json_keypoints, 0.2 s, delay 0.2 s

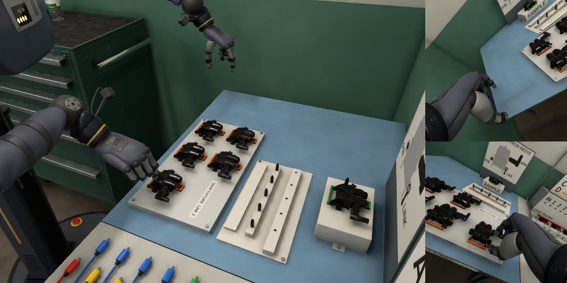R 375 -175 53, 23 14 -96, 89 -44 15, 13, tips 15 27 125, 15 67 126, 7 43 73, -10 41 64, -22 39 59. L 567 298 122, 1 0 -100, -91 42 -1, 45, tips 15 -6 124, 15 -87 125, 6 -44 74, -10 -40 66, -22 -39 60. Base. Camera 533 -740 552, 0 81 -59, 100 -1 -2
{"right": {"points": [347.0, -192.0, 168.7, 360.0, -168.2, 50.6, 389.1, -182.6, 55.5], "thumb": [14.7, 27.3, 124.7], "index": [15.0, 67.5, 125.7], "middle": [6.5, 42.7, 72.6], "ring": [-10.2, 40.9, 64.0], "little": [-21.7, 39.1, 58.8]}, "left": {"points": [565.6, 297.9, 242.1, 537.2, 311.1, 121.9, 595.9, 284.0, 122.4], "thumb": [15.1, -5.9, 124.4], "index": [14.9, -87.3, 125.4], "middle": [6.2, -43.7, 74.0], "ring": [-9.8, -40.4, 65.7], "little": [-21.7, -39.2, 59.7]}, "base": [0.0, 0.0, 0.000]}

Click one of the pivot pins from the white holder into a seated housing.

{"right": {"points": [347.2, -192.0, 181.0, 359.1, -167.9, 62.8, 390.3, -183.3, 68.0], "thumb": [14.7, 24.6, 125.2], "index": [14.5, 69.8, 126.2], "middle": [5.8, 43.7, 74.2], "ring": [-9.8, 39.9, 65.9], "little": [-21.5, 39.2, 59.2]}, "left": {"points": [565.7, 298.0, 241.8, 537.3, 311.2, 121.6, 595.9, 284.1, 122.1], "thumb": [15.1, -6.0, 124.4], "index": [15.0, -87.4, 125.7], "middle": [6.3, -43.9, 73.7], "ring": [-9.9, -40.6, 65.3], "little": [-21.5, -39.2, 59.8]}}
